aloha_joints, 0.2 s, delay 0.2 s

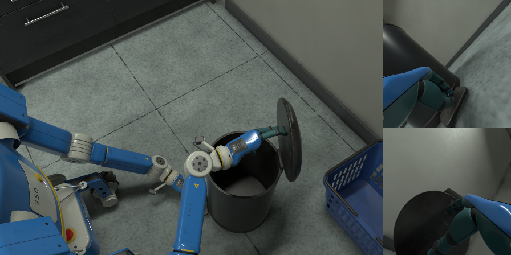R joints 48 40 -42 100 -14 -62 76, 743 -141 515, 76 -1 -65, 65 -13 75, 96, tips 15 -12 123, 21 106 124, 4 106 125. L joints 25 3 -29 34 -56 33 52, 558 -35 33, 34 -41 -85, -41 75 -52, 4, tips 15 -38 124, 21 -57 126, 4 -57 125. Torso joints 55. Camera 361 -562 1447, 19 51 -84, 90 -44 -6
[0.434, 0.049, -0.498, 0.593, -0.970, 0.577, 0.901, 0.04, 0.015, -0.038, 0.124, 0.021, -0.057, 0.126, 0.004, -0.057, 0.125, 0.831, 0.697, -0.732, 1.751, -0.248, -1.085, 1.325, 1.00, 0.015, -0.012, 0.123, 0.021, 0.106, 0.124, 0.004, 0.106, 0.125, 0.055]

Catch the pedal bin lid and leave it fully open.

[0.437, 0.043, -0.487, 0.556, -0.966, 0.583, 0.877, 0.31, 0.016, -0.011, 0.127, 0.021, -0.057, 0.125, 0.003, -0.056, 0.125, 0.861, 0.688, -0.719, 1.651, -0.229, -1.007, 1.319, 1.00, 0.015, -0.012, 0.123, 0.021, 0.106, 0.124, 0.004, 0.106, 0.125, 0.054]
